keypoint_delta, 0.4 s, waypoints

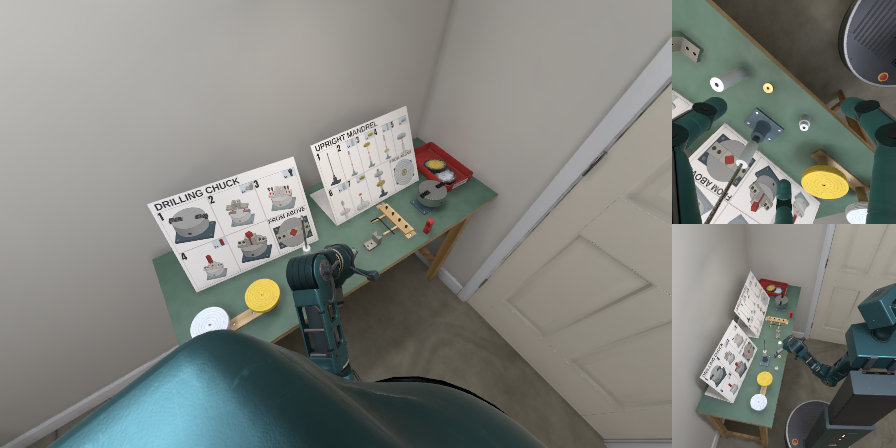R -11 667 342, -6 97 24, -72 12 -68, 127, tips 0 -72 152, 62 36 153, -62 36 152. Base. Head 46 52. Camera 825, 0 79 61, 100 0 0

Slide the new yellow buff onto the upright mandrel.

R501500501503500502496501496t500500500i500500499m500500500 B422500500
